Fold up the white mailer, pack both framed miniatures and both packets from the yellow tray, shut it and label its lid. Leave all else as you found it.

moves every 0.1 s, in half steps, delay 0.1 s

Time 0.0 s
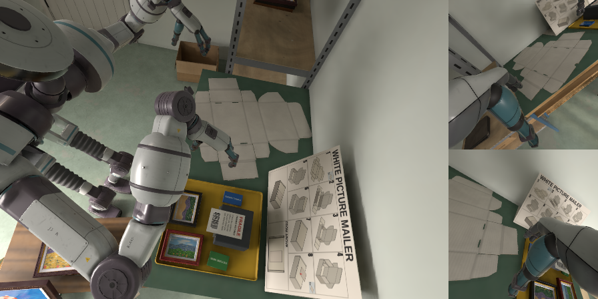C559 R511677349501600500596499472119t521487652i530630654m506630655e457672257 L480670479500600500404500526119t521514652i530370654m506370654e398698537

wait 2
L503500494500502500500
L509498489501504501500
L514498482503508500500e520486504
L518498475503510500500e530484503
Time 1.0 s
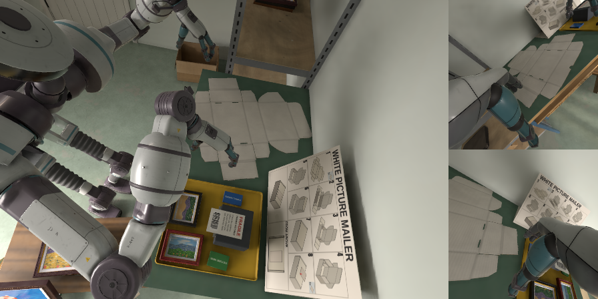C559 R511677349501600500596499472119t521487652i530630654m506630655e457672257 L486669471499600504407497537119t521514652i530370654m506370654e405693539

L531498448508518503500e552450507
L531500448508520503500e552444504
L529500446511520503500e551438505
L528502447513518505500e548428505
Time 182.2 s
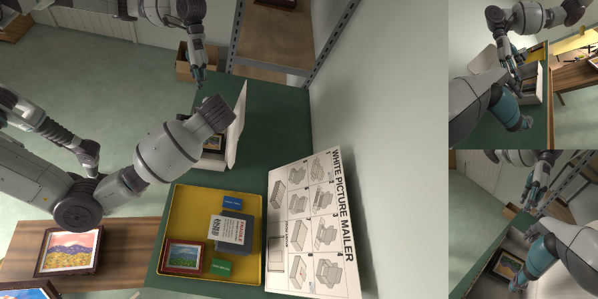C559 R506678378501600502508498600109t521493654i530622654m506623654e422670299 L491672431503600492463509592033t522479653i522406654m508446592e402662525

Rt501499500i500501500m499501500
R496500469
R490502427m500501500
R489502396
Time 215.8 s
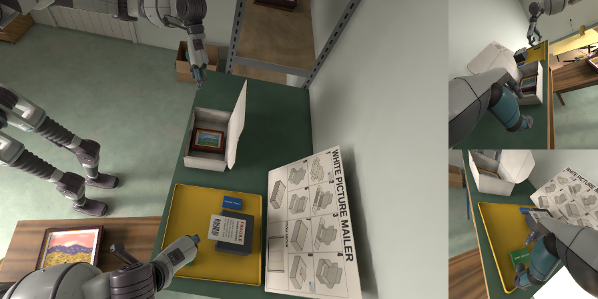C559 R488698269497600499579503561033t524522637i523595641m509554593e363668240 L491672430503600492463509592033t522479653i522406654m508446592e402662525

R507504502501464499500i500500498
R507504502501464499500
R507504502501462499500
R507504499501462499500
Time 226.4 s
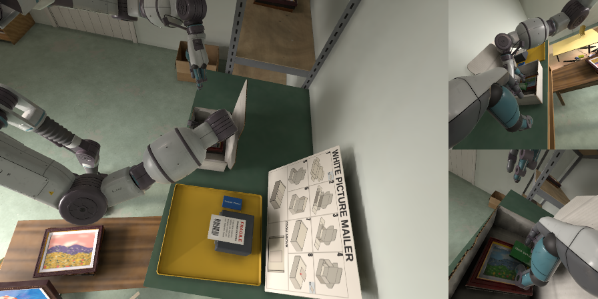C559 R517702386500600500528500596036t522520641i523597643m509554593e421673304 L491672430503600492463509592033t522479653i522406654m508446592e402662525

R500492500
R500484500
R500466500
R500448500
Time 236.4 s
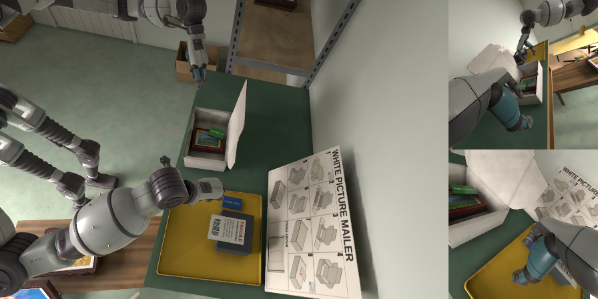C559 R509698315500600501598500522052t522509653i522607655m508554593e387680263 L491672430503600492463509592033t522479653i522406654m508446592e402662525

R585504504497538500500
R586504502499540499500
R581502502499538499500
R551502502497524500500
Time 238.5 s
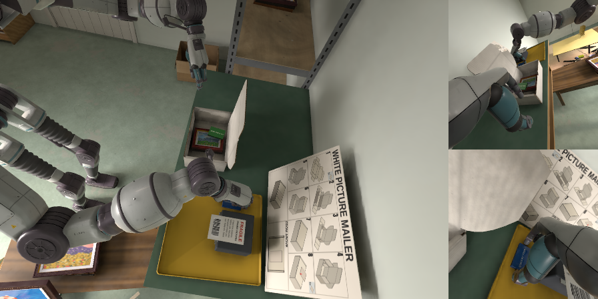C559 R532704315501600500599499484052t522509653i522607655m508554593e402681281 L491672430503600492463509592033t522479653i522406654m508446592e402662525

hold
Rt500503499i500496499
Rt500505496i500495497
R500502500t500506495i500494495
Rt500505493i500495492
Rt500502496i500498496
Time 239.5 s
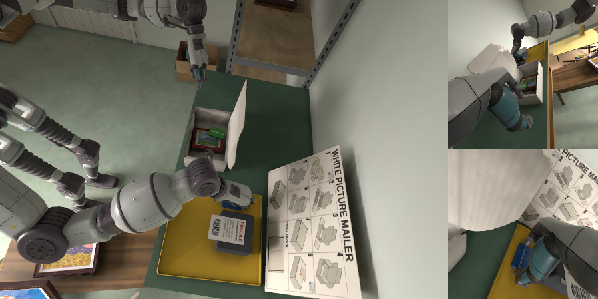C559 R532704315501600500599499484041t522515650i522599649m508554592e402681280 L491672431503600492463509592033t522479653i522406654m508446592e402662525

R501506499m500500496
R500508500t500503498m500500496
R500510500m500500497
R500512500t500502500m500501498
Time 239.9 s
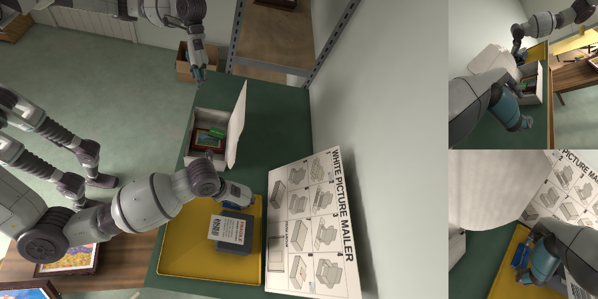C559 R532705314501600500599499484036t522519646i523596644m508554586e402681281 L491672431503600492463509592033t522479653i522406654m508446592e402662525

R500512500
R490512501m500500499
R469512501m500500498
R452512501t500501500i500497500
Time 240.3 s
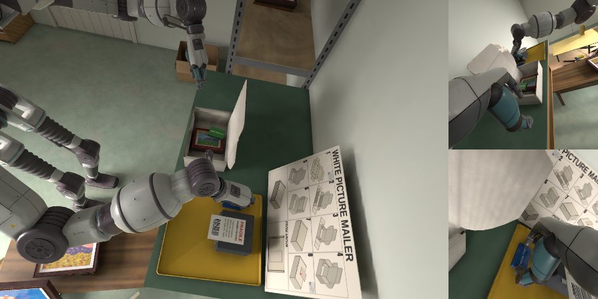C559 R532705315501600500599499484036t522519646i523597644m508555584e402681280 L491672431503600492463509592033t522479653i522406654m508446592e402662525

R445512499t500499500i500497500
R445512499i500498500m500500501
R446512500m500500502e461512476
R446512498t500499500m500500503
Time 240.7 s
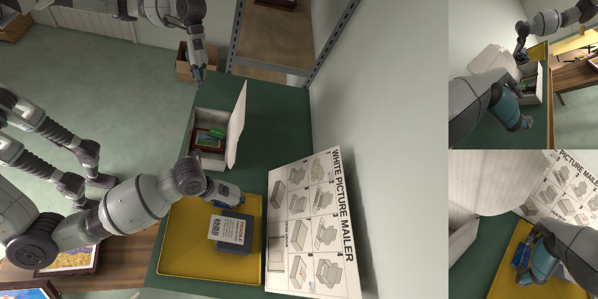C559 R522705315502600500599498484037t522519646i522598644m508555583e394685277 L491672431503600492463509592033t522479653i522406654m508446592e402662525

R446512495m500500503
R445512491t500500499i500497499m500500503
R447510486
R447510484m500500502
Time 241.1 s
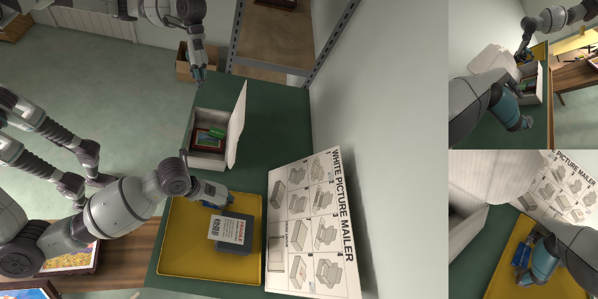C559 R512705314503600500599497484039t522518646i522598644m508555587e386687272 L491672431503600492463509592033t522479653i522406654m508446592e402662525

R450510481i500498500
R460510485m500500502
R478508491
R492508497
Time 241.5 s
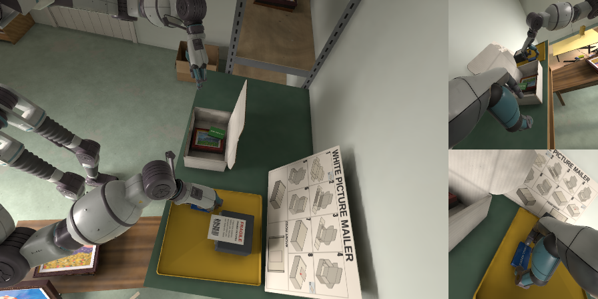C559 R503705311503600500599497484039t522517645i523598643m508555589e378688267 L491672431503600492463509592033t522479653i522406654m508446592e402662525

Rm500500501
hold
R497496500t500503500i500496501
R496472498500496503500t500506500i501493500m500500497
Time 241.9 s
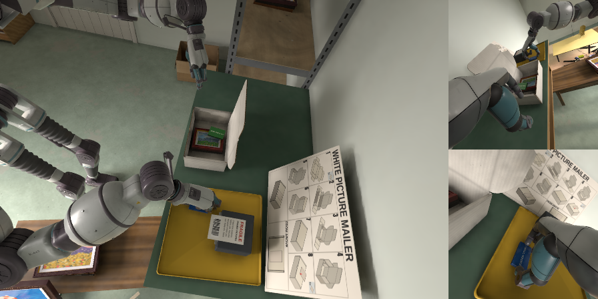C559 R502705311502600500599498484039t522517645i523598643m508555590e377688266 L491672431503600492463509592033t522479653i522406654m508446592e402662525

R494458500500486503500t500507499i501492499m500500496
R492462500500474500500
R490482501501466501500i500498499m500500496
R494492500501462501500t501497495i500504496m500500506
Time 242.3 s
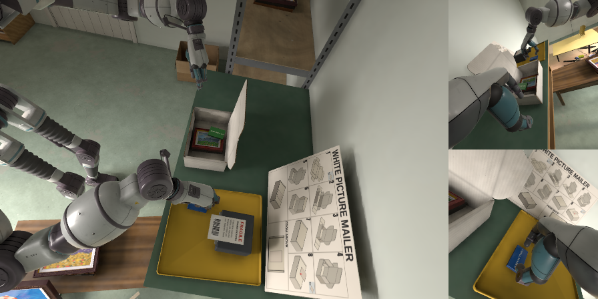C559 R500699311501600499600499493029t522524644i524591642m508555587e379685263 L491672431503600492463509592033t522479653i522406654m508446592e402662525

R501496499501474501500t501496497i499505500
R501500499t501499499i500502500m500500505
Rt501499496i500501498m500500502
R500500500500500500500t500501499i500499499
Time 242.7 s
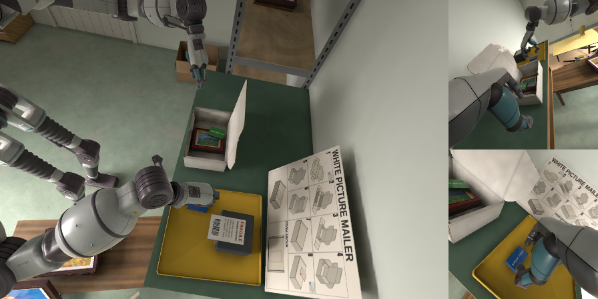C559 R500698311500600499599500511033t523521641i523594641m508554592e378682260 L491672430503600492463509592033t522479653i522406654m508446592e402662525

R500498500500498500500t500503498i500497499m500500498
R497500500500494500500t500500498i500501499m500500501 L499500501
R499502499501484499500m500500501
R500502500501470499500
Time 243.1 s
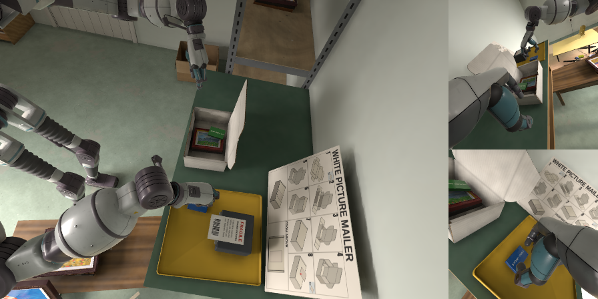C559 R500698311500600500599500513029t523524638i524592639m508554591e378682259 L491672431503600492463509592033t522479653i522406654m508446592e402662525

R501502499500462500500
R501502499500462500500
R504504499503462500500
R504502499503460500500
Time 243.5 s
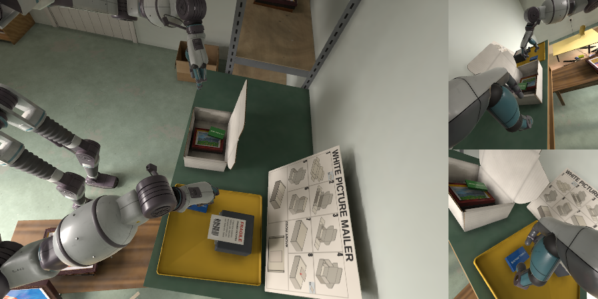C559 R500698311501600499594500535032t523522637i524595638m508554593e378679256 L491672431503600492463509592033t522479653i522406654m508446592e402662525

R503502497500460500500
R501504499500462500500
R503504500501462501500
R503504500501460501500
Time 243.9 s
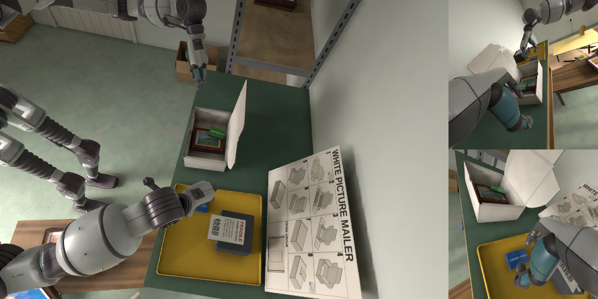C559 R501699311501600499580500560032t523522637i524595638m508554593e381675254 L491672431503600492463509592033t522479653i522406654m508446592e402662525

R504502499500460500500
R504504499501462499500
R503504500501462501500
R503502500501462501500
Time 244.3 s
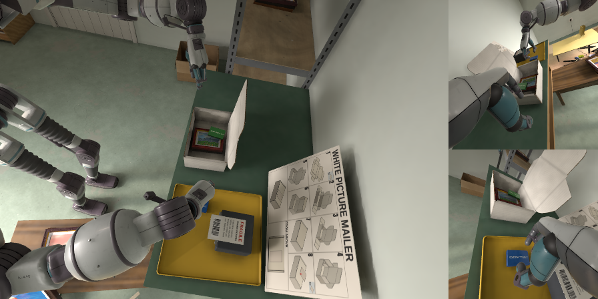C559 R501700311501600500561500580032t523522637i524595638m508554593e385673255 L491672431503600492463509592033t522479653i522406654m508446592e402662525

R503502500500460500500
R503504500500460500500
R504504499500462500500
R504502499500462503500
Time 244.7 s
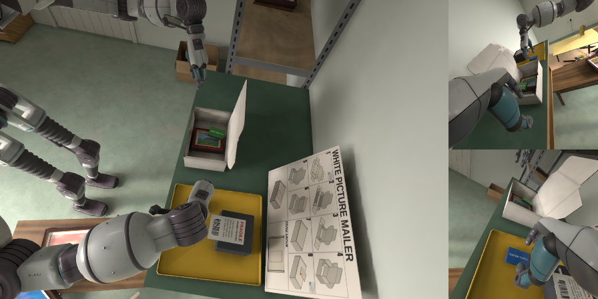C559 R502701311501600500536500593032t523522637i524595638m508554593e391670258 L491672431503600492463508592033t522479653i522406654m508446592e402662525

R501502499500472503500
hold
hold
R500498500
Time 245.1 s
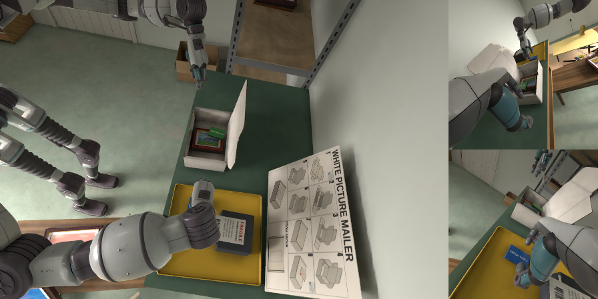C559 R502701311500600500517500598032t523522637i524595638m508554593e396668260 L491672431503600492463509592033t522479653i522406654m508446592e402662525

hold
hold
R498514507501504499500
R497526511504506499500
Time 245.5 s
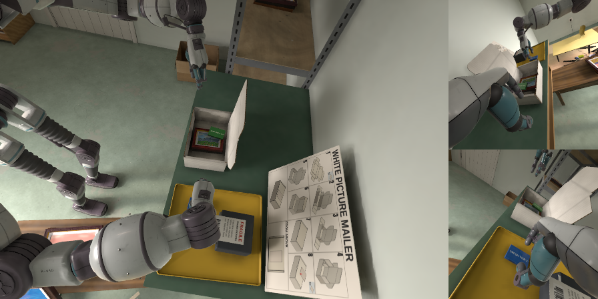C559 R502701311500600500518500598032t523522637i524595638m508554593e397668260 L491672431503600492463509592033t522479653i522406654m508446592e402662525

R495530510 L500500500
R498524504
R501524501
R501524501
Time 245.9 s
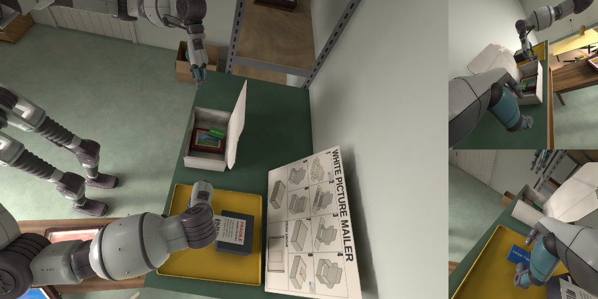C559 R502707312500600502520498598032t523522637i524595638m508554593e395671261 L491672431503600492463509592033t522479653i522406654m508446592e402662525

R500514500
R500506500
hold
hold
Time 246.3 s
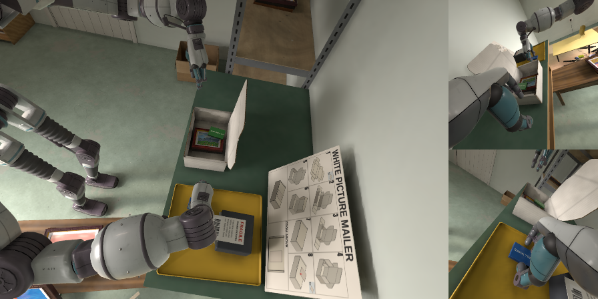C559 R502709312500600502520498598032t523522636i524595638m508554593e394672261 L491672431503600492463509592033t522479653i522406654m508446592e402662525

R500506500t501501498i501498497
R500508500t501504497i501495497
R499508501i501495498
R499506501t500503499i500496499
Rt500502500i501495500
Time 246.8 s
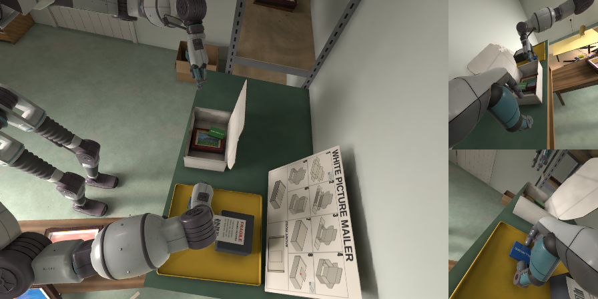C559 R502710312500600502520498598027t524525633i525590635m508554593e394672262 L491672431503600492463509592033t522479653i522406654m508446592e402662525

R500504500i501495500
Rt500505500i500495500
Rt500501500i500499500
Rt500504499i500498499m500500497
Rt501506498i501495498m500499496
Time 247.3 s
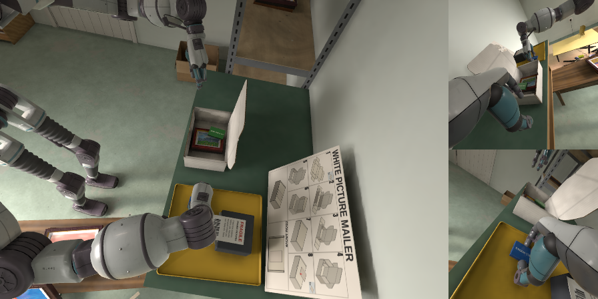C559 R502710312500600502520498598023t524527633i525586635m508554593e394672262 L491672431503600492463509592033t522479653i522406654m508446592e402662525

hold
Rt501506499i501493498m500500496
Rm500500496
Rm500500496
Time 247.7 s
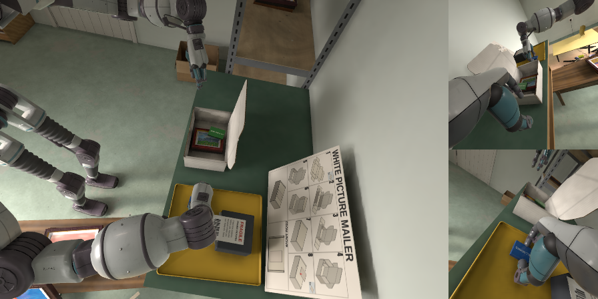C559 R502710312500600502520498598021t524529633i525586635m508554587e394672262 L491672431503600492463509592033t522479653i522406654m508446592e402662525

R500500500m500500496
R500488500
R500470500m501500496
R500446500
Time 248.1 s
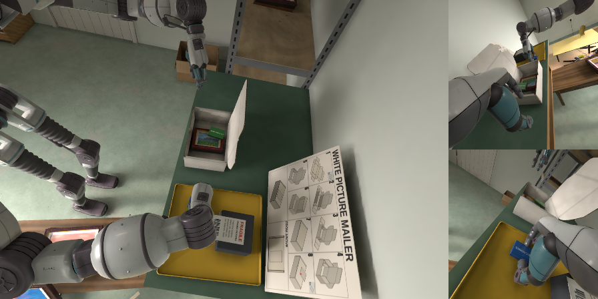C559 R502709312500600502520498598021t525529633i525586635m508554583e394672262 L491672431503600492463509592033t522479653i522406654m508446592e402662525

R499430501t500506498m500501497
R500412506e518466487
R499404514500498500500
R501426548500496500500
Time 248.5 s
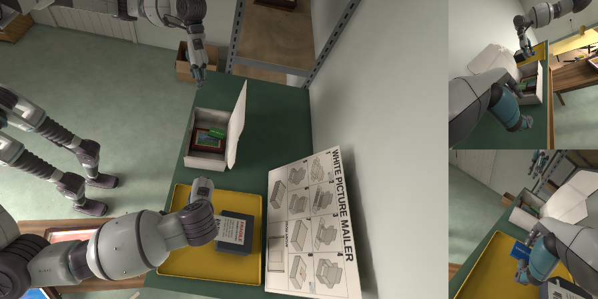C559 R501696313501600502520498598021t524529633i525586635m509555580e396668259 L491672431503600492463509592033t522479653i522406654m508446592e402662525

R498460586
R498488613499496501500
R498494616500494500500
R498500616500494500500
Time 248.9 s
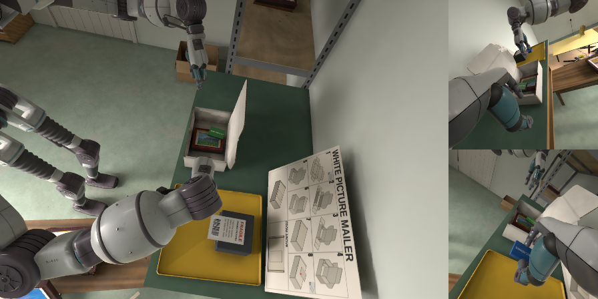C559 R501685328501600501518498598021t524529633i525586635m509555579e402666264 L491672431503600492463508592033t522479653i522406654m508446592e402662525

R498500613500494500500
R498500616500494500500
R498500616
R498500616503496500500
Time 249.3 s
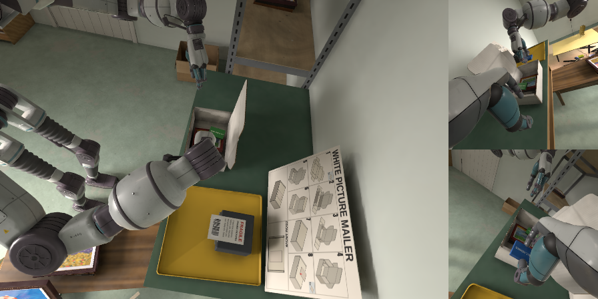C559 R501685351500600501514499599021t524529633i525586635m509555579e410668275 L491672431503600492463508592033t522479653i522406654m508446592e402662525

R497498606501494499500
R496500569
R497498527
R500500500
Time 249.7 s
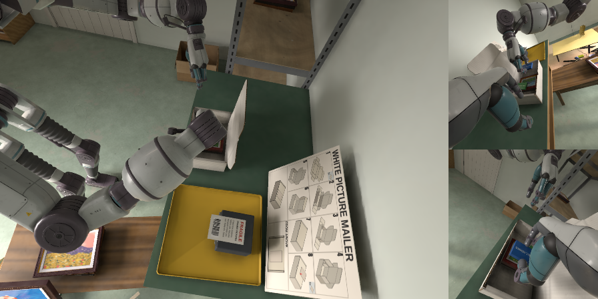C559 R501685372500600501510499599021t524529633i525586635m509555579e416670287 L491672431503600492463508592033t522479653i522406654m508446592e402662525

hold
hold
hold
R501524501
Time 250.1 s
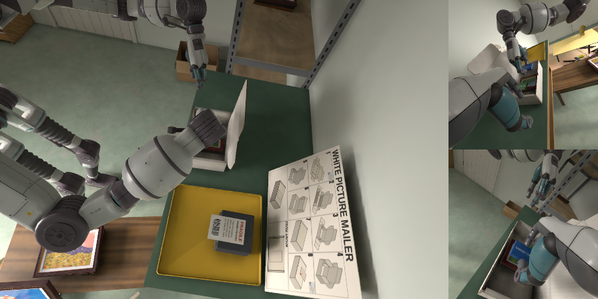C559 R501685372501600502511498599021t524529633i525586635m509555579e416670287 L491672431503600492463509592033t522479653i522406654m508446592e402662525

R500548500
R499566501
R500560500
R500548500
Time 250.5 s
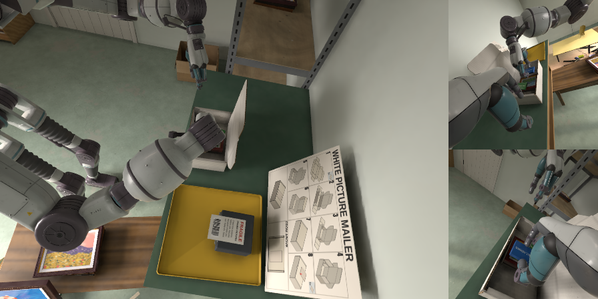C559 R501695372500600502511498599021t524529633i525586635m509555579e413674287 L491672431503600492463509592033t522479653i522406654m508446592e402662525

R500534500
R500522500
R500516500
R500510500
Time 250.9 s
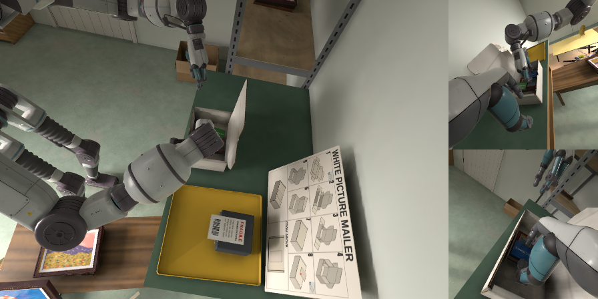C559 R501701372500600502511498599021t524529633i525586635m509555579e412676288 L491672431503600492463509592033t522479653i522406654m508446592e402662525

hold
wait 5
R497500500
hold
R500500500
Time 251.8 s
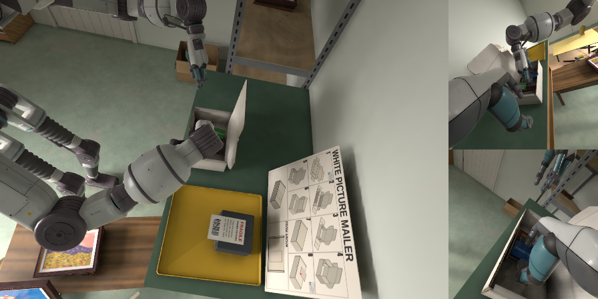C559 R501702372501600502511498599021t524529633i525586635m509555579e411676288 L491672431503600492463509592033t522479653i522406654m508446592e402662525

hold
R500502500
R500506500
R500500500
hold
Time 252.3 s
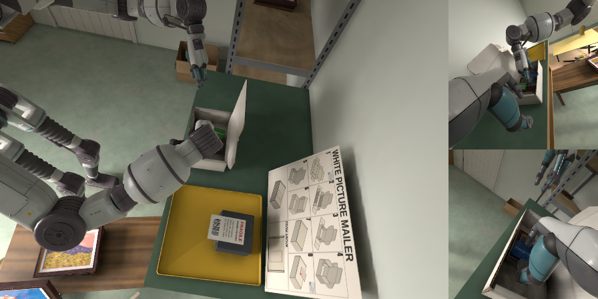C559 R501703372501600502511498599021t524529633i525586635m509555579e411676288 L491672431503600492463509592033t522479653i522406654m508446592e402662525

hold
hold
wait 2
Rt499505498i501494498m500501499
Rt500502499i501497499
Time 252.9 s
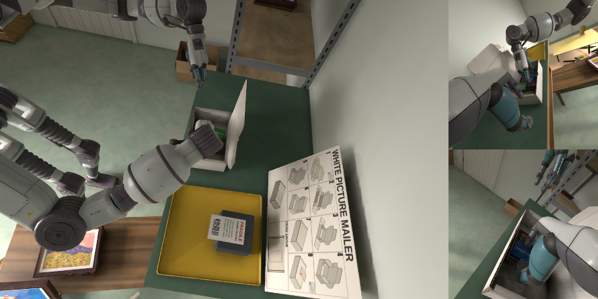C559 R501702372501600502511498599021t524529633i525586635m509555579e411676288 L491672431503600492463509592033t522479653i522406654m508446592e402662525

Rt501500500i500499500m500499500
Rt501499500i500501500m500499501
Rt500499500
Rt500498500i500501500
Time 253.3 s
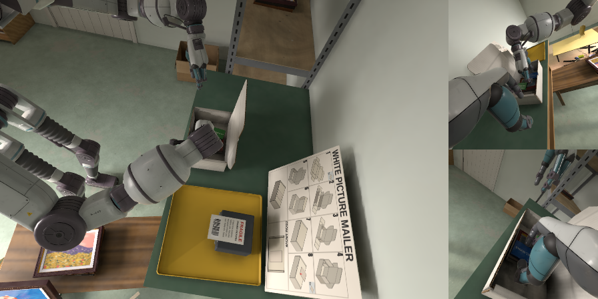C559 R501702372501600502511498599023t525528633i525588635m509555579e411676288 L491672431503600492463509592033t522479653i522406654m508446592e402662525

Rt500498500i500501500
Rt499494502i499505501m500500501
Rt498492508i498509507m500499507
Rt497495506i498507507m500499509
Rm500499509
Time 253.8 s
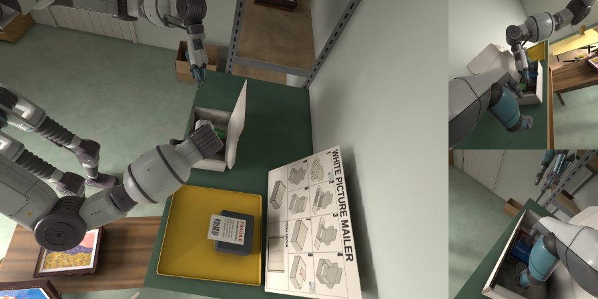C559 R501702372501600502511498599035t523520640i523597641m509554586e411676288 L491672431503600492463509592033t522479653i522406654m508446592e402662525

Rt499499501m500501506
Rm500501504
Rt501499501
R500498500
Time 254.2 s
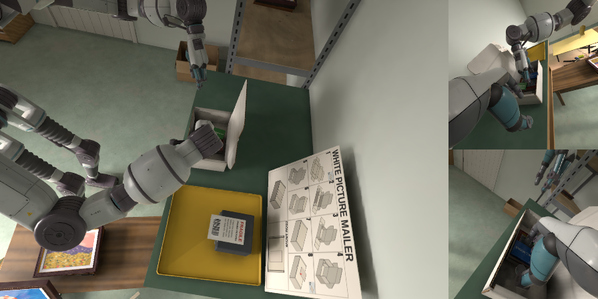C559 R501702372501600502511498599036t522519641i523597642m509554592e411676288 L491672431503600492463509592033t522479653i522406654m508446592e402662525

Rm500500501
R500496500
R500492500
R500482500
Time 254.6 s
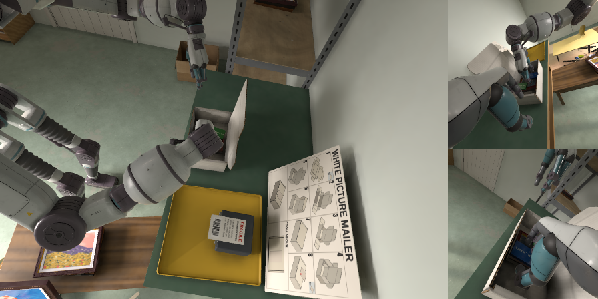C559 R501702372501600502511498599036t523519641i523597642m509554593e411676288 L491672431503600492463509592033t522479653i522406654m508446592e402662525

R500466500
R501446499
R501430499
R500420500
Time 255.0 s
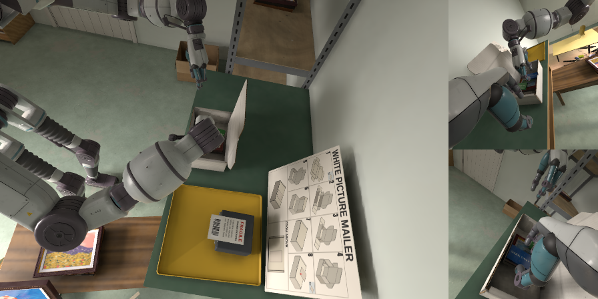C559 R501693372501600502511498599036t523519641i523597642m509554593e413674287 L491672431503600492463509592033t522479653i522406654m508446592e402662525

R499436501
R500466500
hold
hold
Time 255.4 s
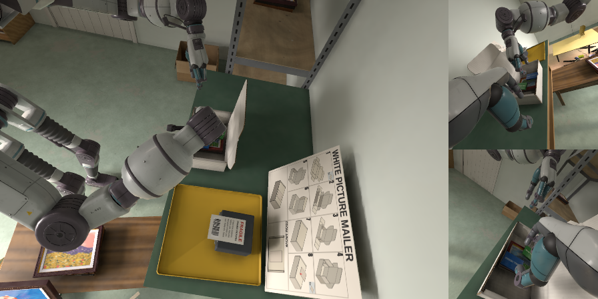C559 R501683372501600502511498599036t523519641i523597642m509554593e416669287 L491672431503600492463509592033t522479653i522406654m508446592e402662525

hold
Rt500499501i499502502
Rt501492507i498510508
Rt502482511i499521511
Rt497474509i500525508
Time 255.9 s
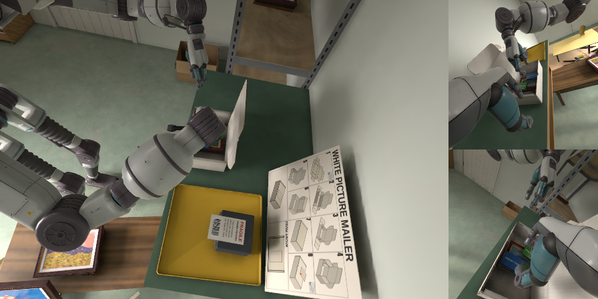C559 R501683372501600502511498599041t523517643i522601646m509554593e416669287 L491672431503600492463509592033t522479653i522406654m508446592e402662525

Rt497478504i501519502
Rt500487500i500510499
Rt500494499
hold
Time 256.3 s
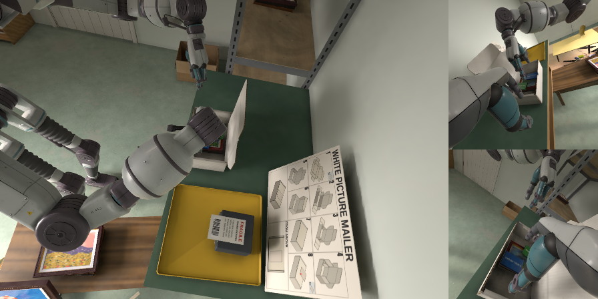C559 R501683372501600502511498599082t521489652i522628653m509554593e416669287 L491672431503600492463509592033t522479653i522406654m508446592e402662525

hold
R503472500500516500500t500504501i500499500 L521508475490510498500
R508444500500532500500t500509501i500496501 L542514451482520495500t500497500i500503500
R511426500500540500500t500512501i500493502 L554520434478526493500t500496500i500504500
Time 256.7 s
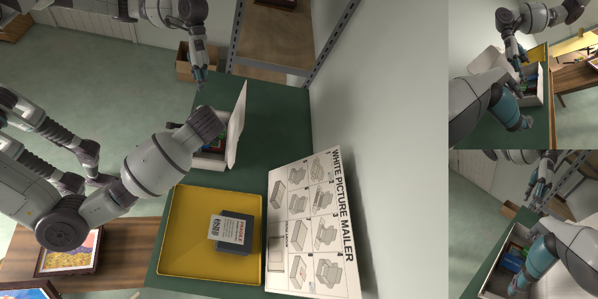C559 R501679372501600502518498598082t522489652i521628653m509554593e416669287 L494673428503599487467513593032t522478653i522406654m508446592e403663524

R510430499500540500500t500512500i500491501 L554520434478526493500
R510430499501540499500t500511500i500490501 L549526438478526493500t499497500i500503500
R511428500501540499500t500511500i500490500 L545530445479522495500t499497500i500504500
R510428502501540499500t500511500i500490500 L534542460486516497500t500497500
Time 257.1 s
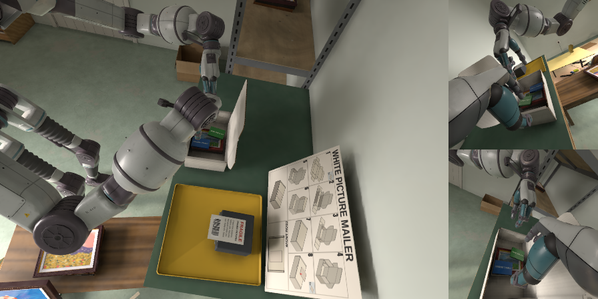C559 R503665372501600502545497589061t522504653i521617655m509554593e418665285 L504678414504596471485529595026t521474653i522410654m508446592e412671510

R508428503500540500500t500511500i500490500 L522554477492510497500t500497500i500503500
R508428500499540499500t500511500i500490500 L509564492t501493499i501507499m500500499
R510428502499538499500t500511500i500489500 L501566499t500501500i500499500m500500501
R510428502500538497500t500509500i500489500 L500560500t500499500i500501500m500500501
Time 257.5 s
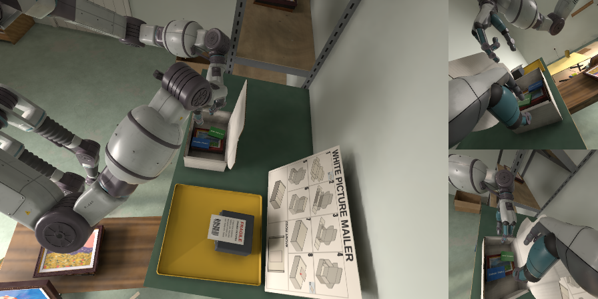C559 R506650372502600502568497573041t522518653i521604655m509554593e422660285 L508689409503594466492534594018t522469653i523415654m508446592e414677502

R510430502500540500500t500508500i501489500 L499558499t500489498i501510498m500500498
R514432501500540500500t500507500i501489500 L500546500t500500501i500499501m500499500
R518438499499540499500t500500499i500497500 L501534501t500498500i500501500m500500501
R528448498499540499500t501513497i502486497m500500497 L500530503t500506501i499494501
